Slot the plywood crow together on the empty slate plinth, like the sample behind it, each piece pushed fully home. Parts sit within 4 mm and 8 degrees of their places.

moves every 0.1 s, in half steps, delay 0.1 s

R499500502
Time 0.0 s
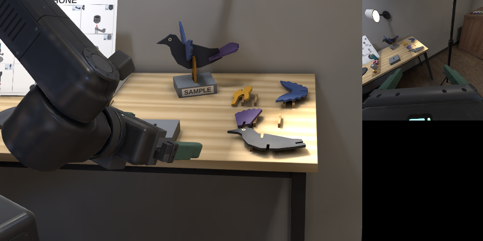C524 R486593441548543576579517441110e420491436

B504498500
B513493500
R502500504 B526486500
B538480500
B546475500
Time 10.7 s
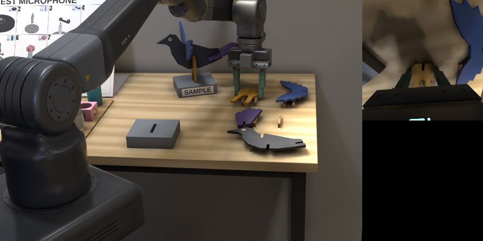C524 R535658630495599487594500465056e483563572

R484452488511490506500
R472444478520482510500
R459444468530474513500
R450452461536468518500
R446458458538464520500
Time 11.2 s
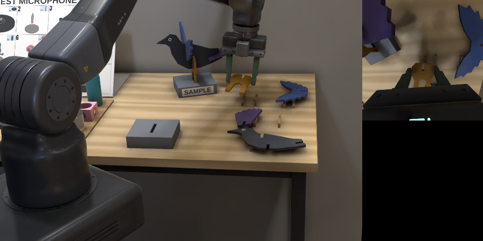C524 R526644624486599507598515486056e481537561

R445464460540464521500
R445468460540464521500
R446468458540464521500
R443470456540464521500
R442470454540464521500
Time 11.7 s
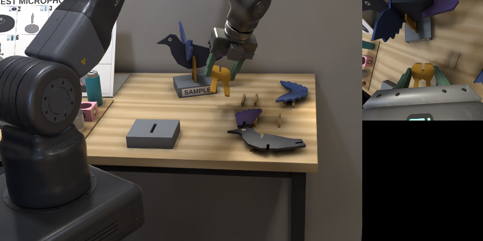C524 R511636612461586534591530528056e482521547

R442472454540462521500
R442476454540462521500
R441480452540462521500
R441482449540462521500
R439484448538464522500
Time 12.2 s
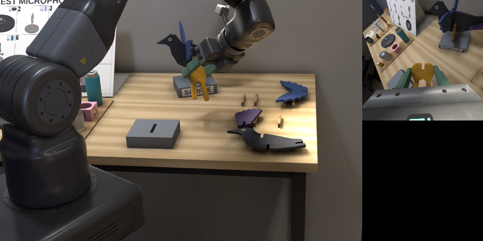C524 R495629599434561543568526568056e488519539

R441488446538462522500
R442490444540462521500
R442492444540462521500
R442496442540462521500
R445500444538464520500
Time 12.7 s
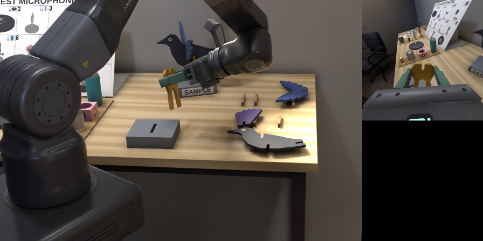C524 R479627584411531533536505593056e494525540

R453504450532470517500
R462510460526476513500
R475520473517484508500
R484524485509490505500
R492518494
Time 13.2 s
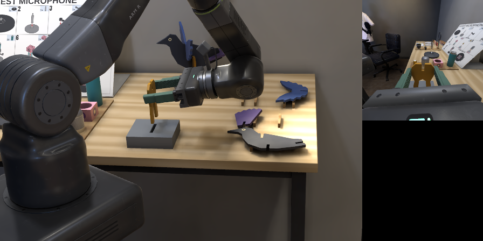C524 R470631575403515520518487598056e497534546

R497510498
R498506499
hold
hold
hold
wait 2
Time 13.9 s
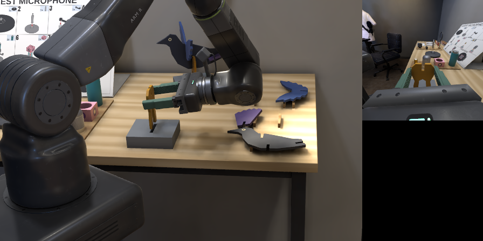C524 R470633575403515519517487598056e498536547

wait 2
R499502502
R499506502500500503500
R497508500
R498510499
R498510499
R500510500
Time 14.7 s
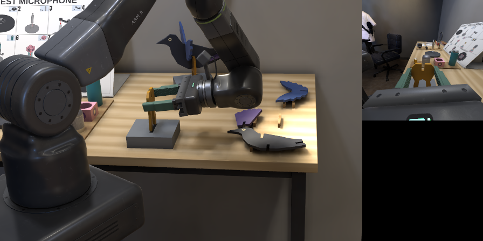C524 R470635575403513519518487598057e499538548

R498510499
R498514499
R499518502
R498520503
R499500502498500499500
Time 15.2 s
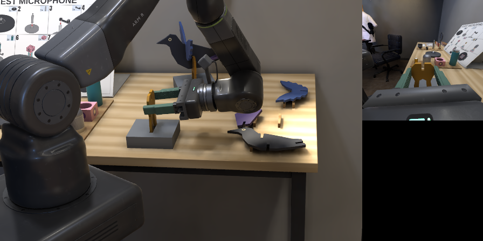C524 R470636574402511519517487598056e500541548

R499498504
hold
R499498502501502498500
hold
hold
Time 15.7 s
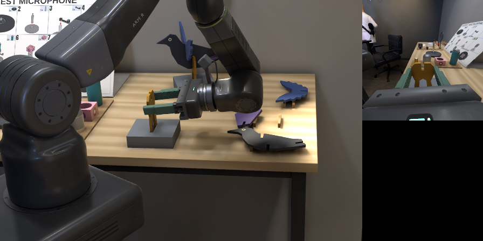C524 R470636575403512519517488598056e499540548

R499498502501500498500
R498496503
hold
hold
hold
R500498500499500502500
